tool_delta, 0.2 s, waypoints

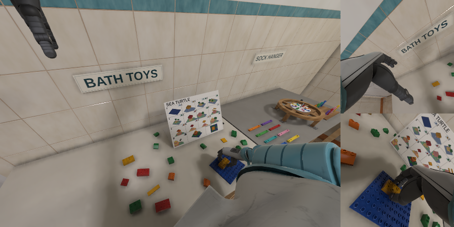R 303 601 330, 0 100 0, -61 0 79, 25, tips 15 28 124, 24 68 125, 7 68 125. L -246 35 266, 0 100 0, 63 0 -77, 96, tips 15 12 123, 21 -106 124, 4 -106 125. Base. Camera 634, 0 62 79, 100 0 0

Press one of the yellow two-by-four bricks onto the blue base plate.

R499500501500500500485t504532487i497484495m499485494 L500500500
